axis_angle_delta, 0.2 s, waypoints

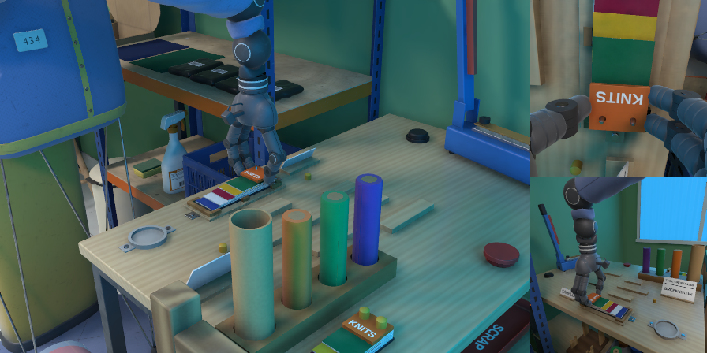R 620 157 42, 0 1 -100, -100 10 0, 51, tips 0 -37 176, 15 36 178, -15 36 178. Camera 1415 -709 603, -60 67 -44, 75 66 -2

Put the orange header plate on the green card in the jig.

position: 0.0 0.0 -0.2; gripper: 3.7; thumb: 0.0 0.8 -0.2; index: 0.0 -0.6 -0.1; middle: 0.0 -0.6 -0.1
